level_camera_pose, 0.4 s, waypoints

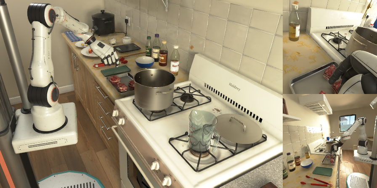R -200 662 1492, 16 95 27, 88 -1 -48, 45, tips 21 21 177, 21 112 178, 9 62 105, -14 57 94, -30 55 84. Base. Camera 793, 0 51 86, 100 0 0
R450665623516595527588499452045t500500500i500500500m500500500r500500500l500500500 B500500500

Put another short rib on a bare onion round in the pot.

R449673624518595525580500440045
